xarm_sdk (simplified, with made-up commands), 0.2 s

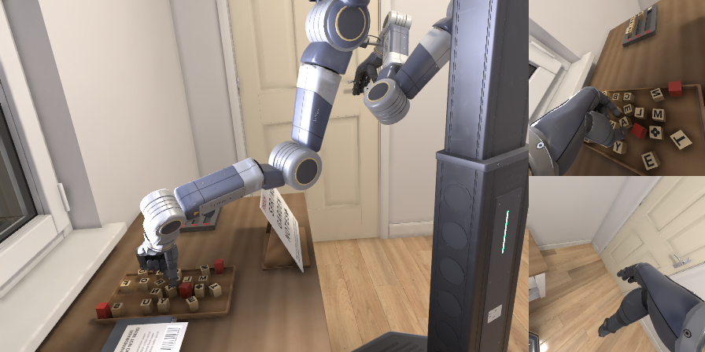R 422 -165 335, 0 0 -100, 100 0 0, 96, tips 15 -12 123, 21 106 124, 4 106 125, -13 107 122, -28 104 102. L 196 623 55, 0 0 -100, -99 -13 0, 13, tips 15 -27 124, 15 -67 126, 7 -43 74, -10 -40 66, -22 -39 59. Base. Camera -587 724 550, 85 -40 -34, -46 -88 -10
right.set_servo_cartesian([422.1, -164.9, 334.6, -179.9, 0.2, 90.0])
right.set_gripper_position(850)
right.move_thumb(14.9, -12.0, 123.1)
right.move_index(21.1, 105.6, 124.2)
right.move_middle(3.9, 106.3, 125.3)
right.move_ring(-12.6, 106.7, 121.6)
right.move_little(-28.2, 104.3, 102.2)
left.set_servo_cartesian([196.0, 623.3, 55.3, 179.7, 0.0, -82.8])
left.set_gripper_position(115)
left.move_thumb(15.1, -26.9, 124.3)
left.move_index(15.0, -66.9, 125.6)
left.move_middle(6.5, -43.0, 73.6)
left.move_ring(-9.6, -40.1, 66.1)
left.move_little(-21.5, -38.9, 59.5)
base.move(0.0, 0.0, 0.0)

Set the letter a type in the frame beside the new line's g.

right.set_servo_cartesian([422.2, -165.1, 334.6, -179.9, 0.1, 90.0])
left.set_servo_cartesian([198.8, 625.4, 52.3, 179.7, 0.0, -83.1])
left.move_thumb(15.2, -26.9, 124.4)
left.move_index(14.6, -66.2, 125.5)
left.move_middle(6.5, -43.1, 73.9)
left.move_little(-21.4, -38.9, 59.6)
